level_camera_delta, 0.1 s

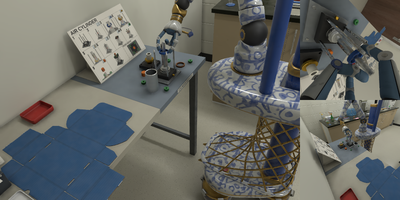R 20 621 1185, -39 68 -63, -37 -74 -57, 48, tips 0 29 102, 30 16 148, -30 16 148. Base. Camera 1580, -6 61 79, 100 10 0

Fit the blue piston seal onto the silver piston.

R500501500500500500497t500500500i497499500m503500500 B500500500
